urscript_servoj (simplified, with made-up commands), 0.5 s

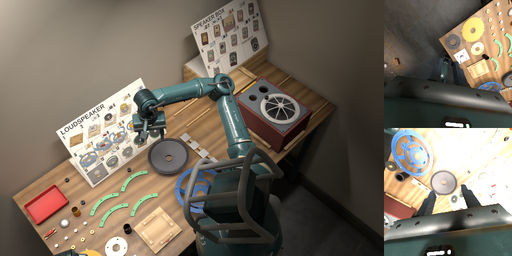R joints 121 55 -95 103 -68 107 -66, 413 -267 314, -1 -1 -100, 90 44 -2, 62. L joints 114 57 -86 105 109 -109 -114, 410 273 310, 1 0 -100, 26 -97 0, 26. Torso joints 379. Base. Camera 37 422 1430, 18 -56 -81, -95 -30 0
right: servoj([2.1083, 0.9671, -1.6526, 1.7950, -1.1856, 1.8673, -1.1553])
right: rq_move(112)
left: servoj([1.9894, 0.9975, -1.4987, 1.8258, 1.9073, -1.9101, -1.9832])
left: rq_move(195)
set_torso([0.379])
set_base([0.000, 0.000, 0.0000])

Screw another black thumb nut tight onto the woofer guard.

right: servoj([2.1093, 0.9742, -1.6516, 1.7999, -1.1864, 1.8664, -1.1565])
left: servoj([1.9917, 0.9941, -1.4983, 1.8283, 1.9091, -1.9119, -1.9776])
set_base([0.014, 0.035, 0.1330])
